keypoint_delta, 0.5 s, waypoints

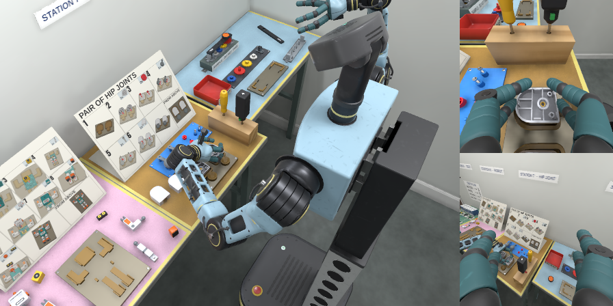R 213 635 1045, -95 29 8, 6 -7 100, 112, tips 19 -66 131, 19 66 131, -19 66 131, -19 -66 131. L -58 1096 893, 46 58 68, 83 0 -56, 19, tips 19 22 128, 19 -14 127, -19 -37 131, -19 38 131. Base. Camera 1155, 0 79 62, 100 0 0

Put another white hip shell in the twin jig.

R500500500500500500500500500 L499508501530500480471500520t500518503i500475504m500498500r500501500 B500500500
